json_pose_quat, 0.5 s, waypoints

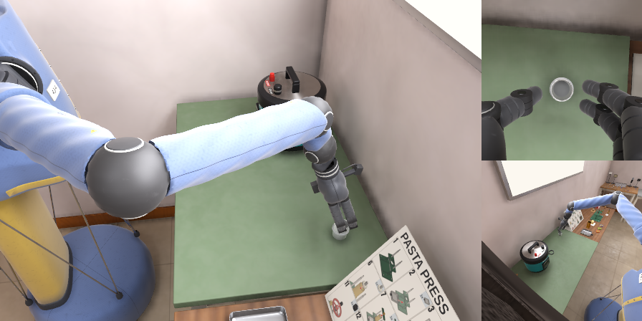R 852 -576 99, 33 -5 -94, -18 -98 0, 54, tips 0 -39 176, 15 38 178, -15 37 178. Base. Camera 393 -1173 916, 21 72 -66, 95 -31 -3
{"arm": {"position": [0.852, -0.576, 0.099], "rotation": [0.013, 0.982, -0.087, 0.169], "gripper": 0.054, "thumb": [0.000, -0.039, 0.176], "index": [0.015, 0.038, 0.178], "middle": [-0.015, 0.037, 0.178]}, "base": [0.000, 0.000, 0.000]}

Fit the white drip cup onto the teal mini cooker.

{"arm": {"position": [0.854, -0.575, 0.084], "rotation": [0.014, 0.981, -0.091, 0.170], "thumb": [0.000, -0.040, 0.176], "index": [0.015, 0.037, 0.178]}, "base": [0.000, 0.000, 0.001]}
